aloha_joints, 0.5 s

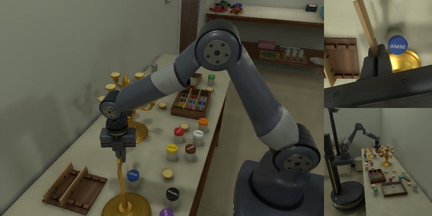R joints -6 45 76 0 59 78, 569 50 116, 0 0 -100, -95 -31 0, 4. Torso joints 507. Base. Camera 263 566 729, 24 -79 -57, -96 -29 0
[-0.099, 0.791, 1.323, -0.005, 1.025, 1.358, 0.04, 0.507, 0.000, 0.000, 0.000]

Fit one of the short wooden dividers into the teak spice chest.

[0.163, 0.615, 1.647, -0.007, 0.886, 0.724, 0.00, 0.507, 0.000, 0.000, 0.000]
